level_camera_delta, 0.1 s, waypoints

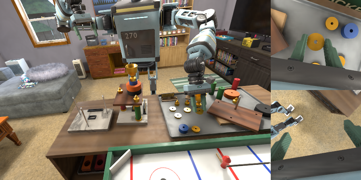R -302 100 861, 20 97 -16, -60 -1 -80, 110. L 266 425 480, 5 87 -49, -99 0 -10, 34. Base. Camera 1301, -5 52 85, 100 10 0

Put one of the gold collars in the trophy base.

R500500500500501500500 L476406512501499500498
